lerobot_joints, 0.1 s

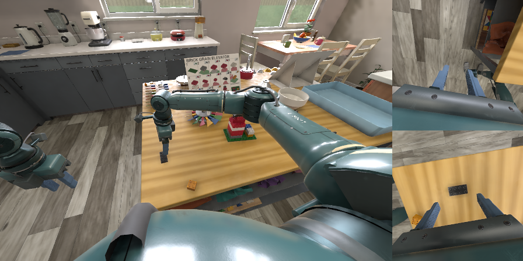R joints 80 18 -90 77 87 -78 -32, 512 -24 893, -1 15 -99, 100 1 -1, 88. L joints 105 62 -117 112 91 -76 38, 417 295 931, 0 1 -100, -17 -99 -1, 41. Torso joints 406. Base. Head -20 44. Camera 107 -28 1338, 68 -25 -69, -34 -94 0
{"right_j1.pos": 80.1, "right_j2.pos": 17.7, "right_j3.pos": -90.1, "right_j4.pos": 77.0, "right_j5.pos": 86.6, "right_j6.pos": -77.5, "right_j7.pos": -31.7, "right_grip.pos": 80, "left_j1.pos": 105.4, "left_j2.pos": 62.1, "left_j3.pos": -116.9, "left_j4.pos": 112.0, "left_j5.pos": 91.4, "left_j6.pos": -75.6, "left_j7.pos": 38.5, "left_grip.pos": 38, "t1.pos": 405.6, "forward.pos": 0.0, "left.pos": 0.0, "turn_left.pos": 0.0, "pan.pos": -20.0, "tilt.pos": 43.7}

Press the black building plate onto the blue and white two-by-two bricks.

{"right_j1.pos": 77.3, "right_j2.pos": 16.2, "right_j3.pos": -90.7, "right_j4.pos": 75.1, "right_j5.pos": 84.4, "right_j6.pos": -74.4, "right_j7.pos": -30.5, "right_grip.pos": 80, "left_j1.pos": 105.4, "left_j2.pos": 62.1, "left_j3.pos": -116.9, "left_j4.pos": 112.0, "left_j5.pos": 91.4, "left_j6.pos": -75.6, "left_j7.pos": 38.5, "left_grip.pos": 38, "t1.pos": 405.7, "forward.pos": -0.1, "left.pos": 0.0, "turn_left.pos": 0.0, "pan.pos": -20.0, "tilt.pos": 43.7}
